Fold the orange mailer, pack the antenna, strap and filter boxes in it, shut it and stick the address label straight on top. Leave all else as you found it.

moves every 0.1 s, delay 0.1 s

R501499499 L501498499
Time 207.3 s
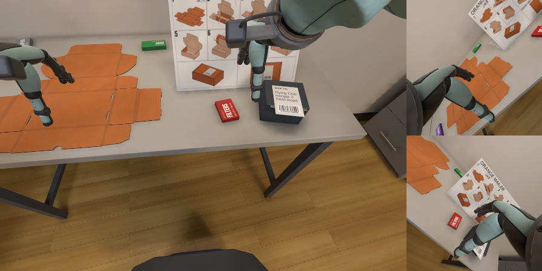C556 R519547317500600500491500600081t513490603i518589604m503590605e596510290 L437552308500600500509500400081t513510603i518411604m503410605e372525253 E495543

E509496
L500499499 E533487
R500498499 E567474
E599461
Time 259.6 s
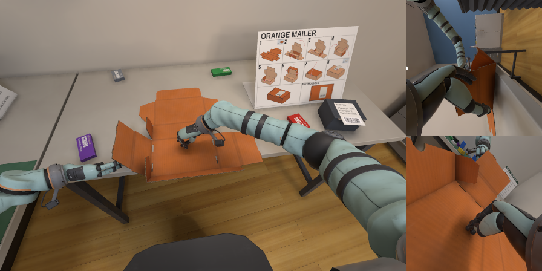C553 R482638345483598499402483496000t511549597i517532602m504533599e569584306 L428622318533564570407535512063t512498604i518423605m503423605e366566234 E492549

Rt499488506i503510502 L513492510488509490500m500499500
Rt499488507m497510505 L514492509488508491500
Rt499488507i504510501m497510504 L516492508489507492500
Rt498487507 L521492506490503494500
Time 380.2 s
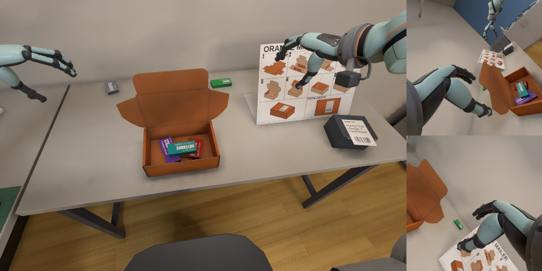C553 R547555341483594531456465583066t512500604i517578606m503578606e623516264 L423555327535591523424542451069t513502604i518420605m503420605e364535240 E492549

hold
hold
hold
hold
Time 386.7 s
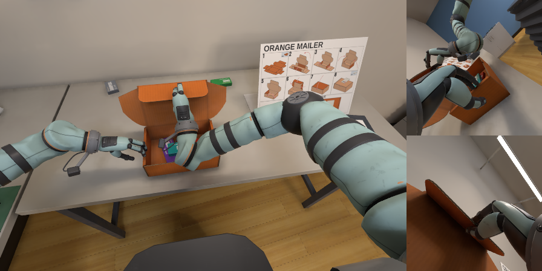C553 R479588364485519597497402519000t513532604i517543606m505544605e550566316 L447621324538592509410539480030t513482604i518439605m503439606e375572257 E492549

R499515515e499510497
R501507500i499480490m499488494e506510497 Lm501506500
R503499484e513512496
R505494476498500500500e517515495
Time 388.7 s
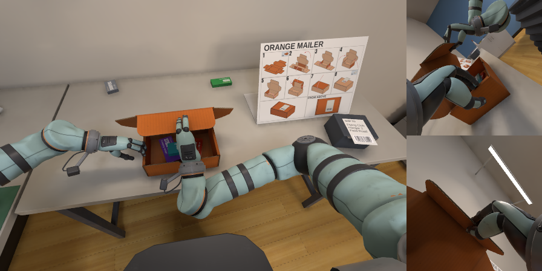C553 R484589332485517597498402517000t513533604i518544606m503544605e561587305 L447620324539592510410540480029t513482604i518439605m504441606e375572256 E492549

hold
Lm500502499
R500499499500500500500 L500499499500500500500
Rt503521490i498484492 Lm500501499
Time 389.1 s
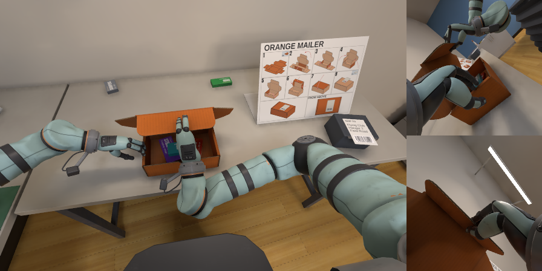C553 R485589331485517597498401517000t513532604i518543606m503544605e561587304 L447620324539592510410540480029t513482604i518439605m504442606e375572256 E492549

hold
Lm500499500
Lm499498500
R501498499500500500500 Lm499497500
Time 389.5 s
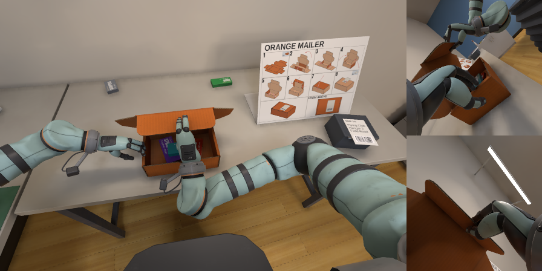C553 R485589331485517597498401516000t513533604i517543606m503544605e562587304 L447620324539592510410540480028t513482604i518439605m504442605e375572256 E492549

hold
hold
R501500499
Rt502514494i500490496m500496498 Lt500503500i500497500m500496500
Rt500503499i500497499m500499499
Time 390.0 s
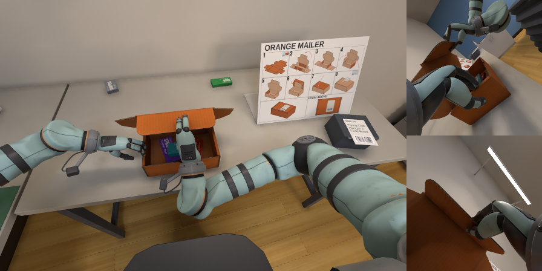C553 R485588331485516598498401516000t513533604i517543606m503544605e562587304 L447620324539592510410540480030t513482604i518439605m503440605e375572256 E492549

Rt500499500i499501500m500501500
Rt500499500i499501500m500501500
Rt500498500i499502500m500502500
Rt500498500m500502500
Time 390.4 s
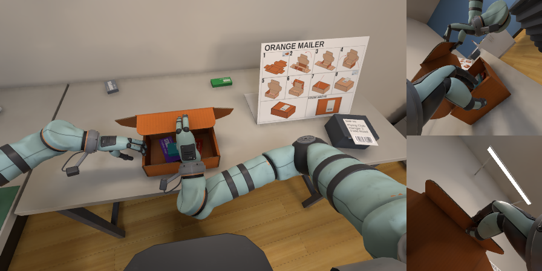C553 R485589331485517597498401516003t513531604i517546606m503546606e562587304 L447620324539592510410540480036t513484604i518436605m503436605e375572256 E492549

Rt500493500i500511500m500509500
Rt500488500i500515499m501513499
Rt500485501i501519497m501519499
Rt500490501i501512498m501516498
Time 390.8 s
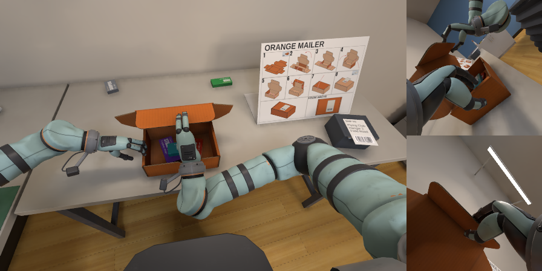C553 R485589331485517597498401517023t513522604i517558606m503557606e562587304 L447620324539592510410540480036t513485604i518436605m503436605e375572256 E492549

Ri501504500m501511498
Rt500499500m500500499
R501498500499500500500i500497501m499495501
R500498504497500499500i500497500
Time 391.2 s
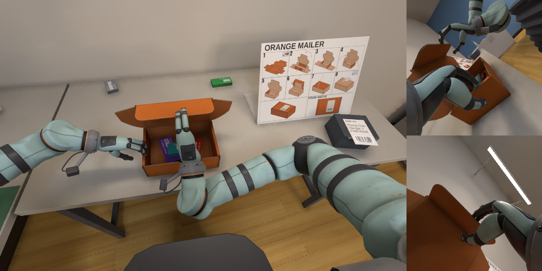C553 R485589331485517597498401517040t513515605i518566605m504568604e562587304 L447620324539592510410540480036t513485604i518436605m503436605e375572256 E492549

R499496507494500498500i500497500
R500490507492500498500i500497500m500498500
R501485504490500499500
R501481500487500499500i500499500
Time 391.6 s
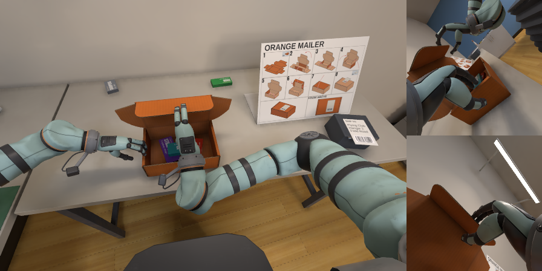C553 R484586334486527595496404526036t513515605i518563605m503564605e562585306 L447620324539592509410540480036t513485604i518436605m503436605e375572256 E492549

R501478496484500498500i500501500e500494504
R502479492483500497500e498497502
R506482491484499498500 L500496498499499501500
R516489497486497502500 L496489497495495502500
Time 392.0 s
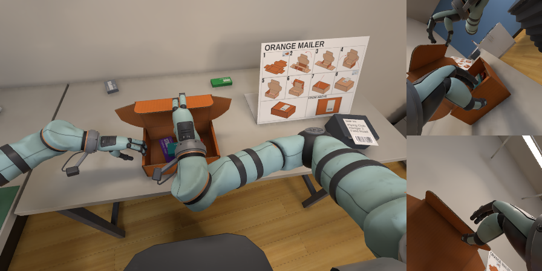C553 R485579332487549586493413549036t513515605i518563605m503564605e563583307 L447620323539592509410540480036t513485604i518436605m503436605e375572256 E492549

R525496503487496505500 L492483497492491500500
R529498506488495506500e538487499 L490480499491489498500
R529498506488495506500e540482499 L489481502490488497500
R528498506488496507500e541479496 L488482505489487496500
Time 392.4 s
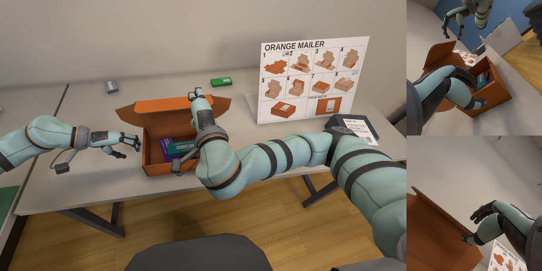C553 R494577333477564573494424565036t513515605i518563605m503564605e574581306 L443613323538592504415537463036t513485604i518436605m503436605e372566253 E492549

R527498506488496507500 L487484506488487496500
R527498506488495506500 L486485506488487496500
R527498505488495506500e542483482 L486485506488487496500
R527498505488495506500e537509468 L487484506488486496500
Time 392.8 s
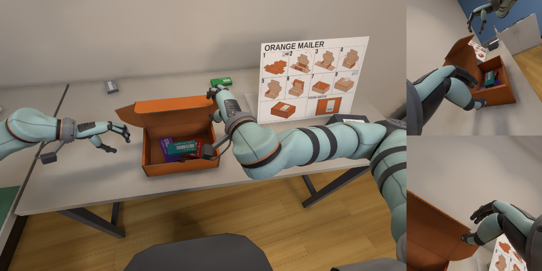C553 R506578335466574558496437577036t513515605i518563605m503564605e593571303 L437607326544590495427533441036t513485604i518436605m503436605e370561252 E492549

R527499506488495507500e533516464 L487485506488486496500
R526500507489496507500e532496472 L488485506489487496500
R523500509489496507500e530479479 L488486506489487496500
R521501511489496508500 L489487507489487495500
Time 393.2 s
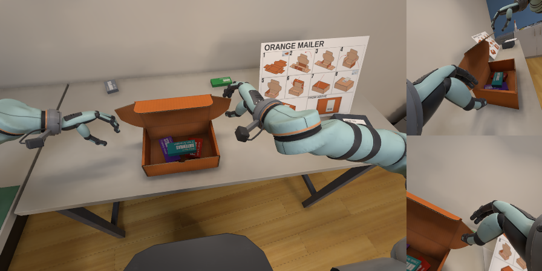C553 R516578338454579541495452587036t513515605i518563605m503564605e608571290 L431601329551585489443525422036t513485604i518436605m503436605e368556250 E492549

R519503511489496509500 L490488508490487494500
R517503511489496509500 L492489509491486493500
R515503512489497509500 L494491510493486492500
R513504513490497510500 L496492511494486491500
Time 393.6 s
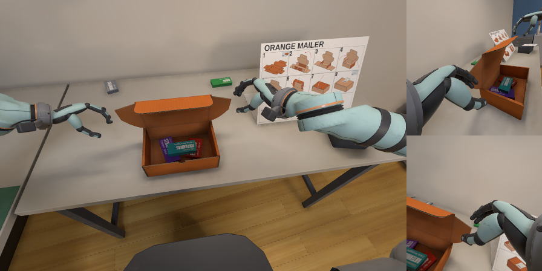C553 R524580343442578525495466594036t513515605i518563605m503564605e618562282 L428596333562578489462517409036t513485604i518436605m503436605e367552250 E492549

R512505514490497510500 L498493512494486491500
R512506514489497510500 L499494512495486491500
R511506514490497510500 L500494512496485490500
R510506515490498511500 L500494512496485489500e500495502
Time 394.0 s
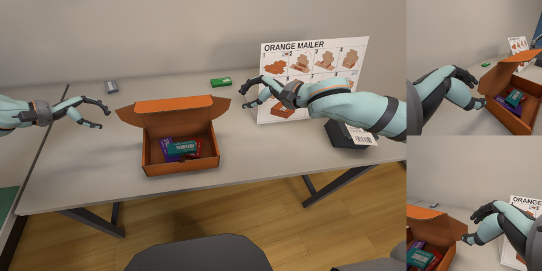C553 R529583350429570508494483598036t513515605i518563605m503564605e621554279 L427593339575566498488512401036t513485604i518436605m503436605e367553250 E492549

R507507516490498511500 L500495513496485490500e501490506
R503509519491498511500 L501495513496485490500e501489506
R499510522493499512500 L502494512496486490500e502489508
R493511524494501512500 L501495512496486490500e503490510
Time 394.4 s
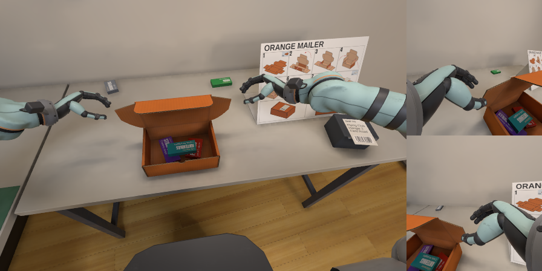C553 R530586357419558498493495600036t513515605i518563605m503564605e620552282 L428591345583555510509506401036t513485604i518436605m503436605e367549251 E492549

R490511521495501511500 L500496511496487491500e502492506
R493506511497500507500 L500497505498492495500
R498501502
L500498498
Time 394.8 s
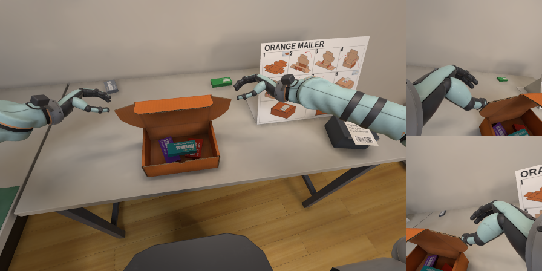C553 R527590364412547495494500600036t513515605i518563605m503564605e615560287 L428590349586547521524500403036t513485604i518436605m503436605e368546253 E492549

hold
hold
hold
L501498499
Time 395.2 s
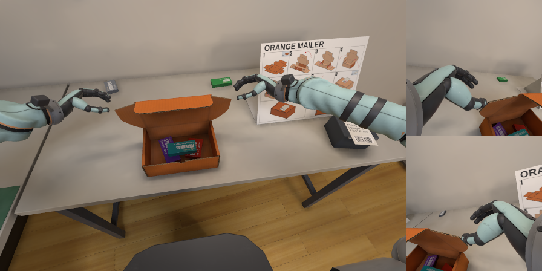C553 R527590364412547495494500600036t513515605i518563605m503564605e615560287 L428590349586547521524500403036t513485604i518436605m503436605e368546254 E492549

R499498499
R499498498
hold
hold
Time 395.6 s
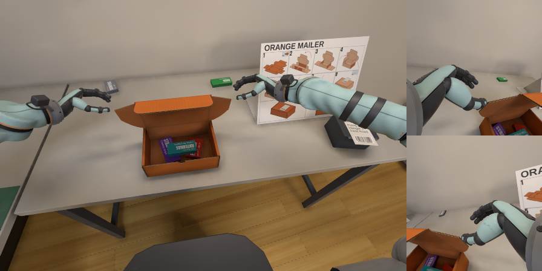C553 R527590364412547495494500600036t513515605i518563605m503564605e615560287 L428590349586547521523500403036t513485604i518436605m503436605e368546254 E492549

R502500493506501501500 L502500493506500501500
R502501487512502502500 L504501486512499501500
R501501482514502502500e507513485 L503501483514499502500
R501500482513501502500 L502500484513499502500
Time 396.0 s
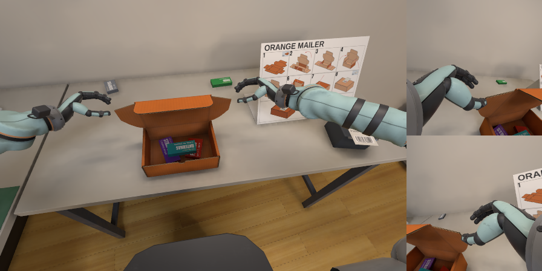C553 R528591361411546502496488599036t513515605i518563605m503564605e616560285 L429590346585546527524511404036t513485604i518436605m503436605e367551249 E492549

R501500489508501502500 L501500490508499501500
L500500496503500500500
hold
hold
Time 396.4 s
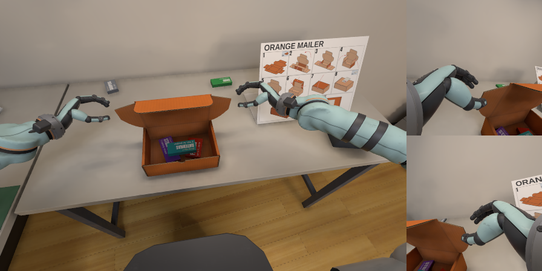C553 R528591358410543507498479598036t513515605i518563605m503564605e618568279 L429591343584544531524521405036t513485604i518436605m503436605e367561243 E492549

hold
Re500494503
Re501489505
L501498499
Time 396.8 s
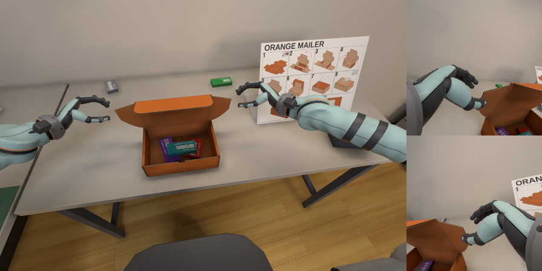C553 R528591358410543507498479598036t513515605i518563605m503564605e618567279 L429591343584544531524521405036t513485604i518436605m503436605e367561243 E492549

Re500493504
hold
Re500494503
R500499498
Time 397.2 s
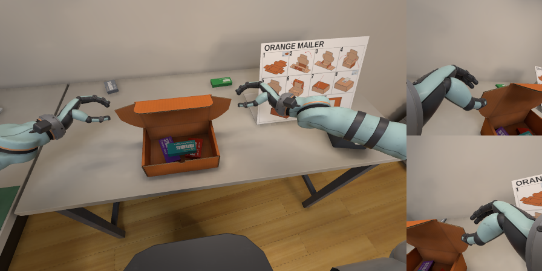C553 R528591358410543507498479598036t513515605i518563605m503564605e618564280 L429591343584544531524521405036t513485604i518436605m503436605e367561243 E492549

R498499498t500503500i500497500m500498500 L501499499t500497500i500503500m500502500
R489504500t500505500i500495500m500495500e495504507 L510504503t500495500i500505500m500504500
R480509501t500505500i500495500e488513512 L520509507t500495500i500505500m500504500
R475511502t500505500i500495500m500495500 L524511509t500496500i500505500m500504500
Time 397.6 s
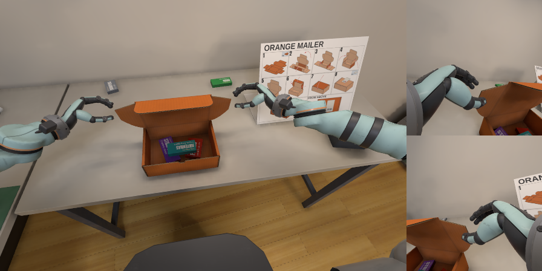C553 R523593358410543507498479598028t513519605i518559605m503560605e616566284 L433593345584544531524521405028t513481604i518440605m503439605e368562247 E492549

R476510501t500505500i500495500m500495500 L522510508t500496500i500505500m500504500
R485505499t500505500i500495500 L513505503i500505500m500504500e506509509
Rt500505500i500495500m500495500 L505500499t500496500i500505500m500504500
Rt500505500i500495500m500495500 Lt500496500i500505500m500504500
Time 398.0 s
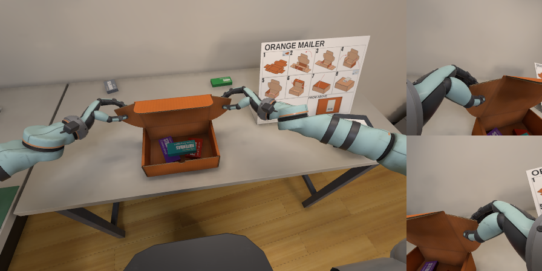C553 R516596358410543507498479598018t513524605i518554605m503555605e612571285 L439596346584544531524521405020t513477604i518446605m503443605e370565250 E492549

Rt500505500i500495500m500495500 Li500505500m500504500
Rt499505500i500494500m500495500 Lt500496500i500505500m500504500
R500499499500501500500t499505500i500494500m500495500 L500499499500499500500t500496500i500505500m500505500
R499500496500507501500t500506500i500494500m500495500 L501499497501493498500t500496500i500506500m500505500
